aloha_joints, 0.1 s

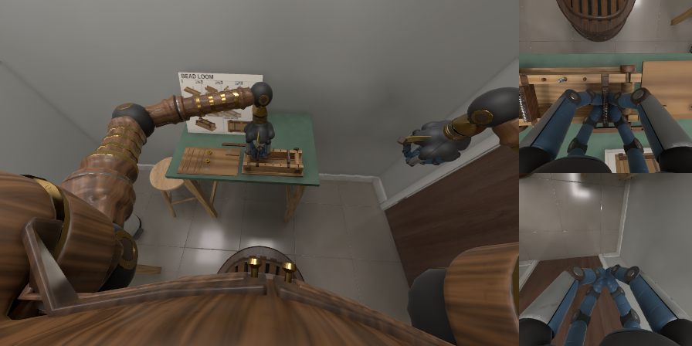R joints 89 80 -83 128 69 -94 76, 557 -510 218, 27 -15 -95, 72 -62 31, 5, tips 0 -13 178, 11 0 179, 0 12 178, -12 0 178. L joints 33 75 -92 102 83 -96 28, 606 74 81, -17 3 -99, -73 67 14, 16, tips 0 18 177, 17 -2 177, 2 -17 177, -18 1 177. Torso joints 303. Base. Camera 104 6 733, 52 6 -85, 12 -99 0
[0.576, 1.305, -1.602, 1.784, 1.449, -1.678, 0.483, 0.08, 0.000, 0.018, 0.177, 0.017, -0.002, 0.177, 0.002, -0.017, 0.177, -0.018, 0.001, 0.177, 1.549, 1.395, -1.447, 2.231, 1.209, -1.646, 1.328, 0.02, 0.000, -0.013, 0.178, 0.011, 0.000, 0.179, 0.000, 0.012, 0.178, -0.012, 0.000, 0.178, 0.303, 0.000, 0.000, 0.000]

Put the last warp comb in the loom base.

[0.576, 1.300, -1.605, 1.781, 1.444, -1.674, 0.480, 0.00, 0.000, 0.012, 0.174, 0.011, 0.006, 0.174, -0.005, -0.011, 0.173, -0.011, -0.005, 0.173, 1.549, 1.394, -1.447, 2.231, 1.209, -1.646, 1.327, 0.00, 0.000, -0.011, 0.177, 0.007, 0.000, 0.176, 0.000, 0.008, 0.176, -0.009, 0.000, 0.176, 0.303, 0.000, 0.000, 0.000]
